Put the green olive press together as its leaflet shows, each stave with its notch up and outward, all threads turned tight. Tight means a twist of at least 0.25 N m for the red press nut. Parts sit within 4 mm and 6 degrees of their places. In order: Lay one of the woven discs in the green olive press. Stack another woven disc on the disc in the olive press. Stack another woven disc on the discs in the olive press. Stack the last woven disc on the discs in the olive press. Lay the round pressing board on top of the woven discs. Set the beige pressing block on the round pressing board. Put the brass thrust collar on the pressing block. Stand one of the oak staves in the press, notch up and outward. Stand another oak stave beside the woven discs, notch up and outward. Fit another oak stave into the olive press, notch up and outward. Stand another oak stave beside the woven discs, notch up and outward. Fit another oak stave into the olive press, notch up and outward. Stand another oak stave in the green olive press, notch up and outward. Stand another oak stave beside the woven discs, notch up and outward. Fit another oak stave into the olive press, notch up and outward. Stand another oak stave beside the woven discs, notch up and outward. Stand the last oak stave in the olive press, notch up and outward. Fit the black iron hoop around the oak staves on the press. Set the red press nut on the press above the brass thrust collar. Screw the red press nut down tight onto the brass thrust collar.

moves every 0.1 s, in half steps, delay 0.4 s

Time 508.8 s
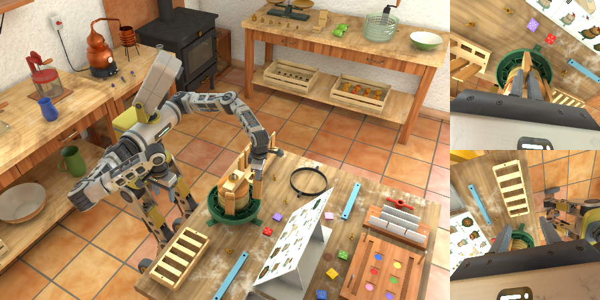C543 R435758465500600500413500550058e372732445 L526783509500600500483500401010e498730579

L441504482498466499500e506472515
L448504495500478500500e509474524
L469502501499488502500
hold
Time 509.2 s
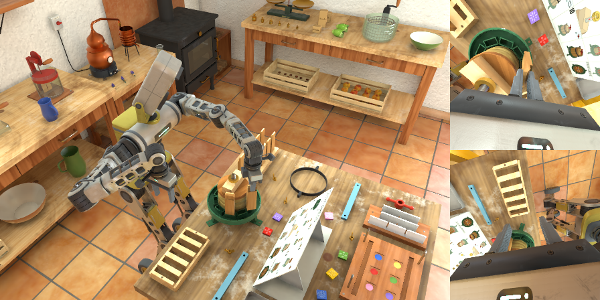C543 R435758465500600500413500550058e372732445 L517783496500600500527500404010e487735561

L499500502
hold
hold
L500502500501500498500
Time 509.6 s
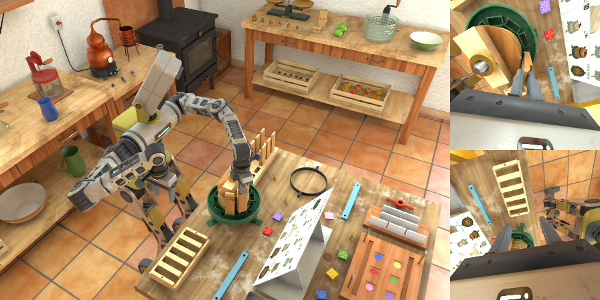C543 R435758465500600500413500550058e372732445 L508784495500600500541500409010e488730564

L502506501
L500510500
L500512500
L500518500
L500526500
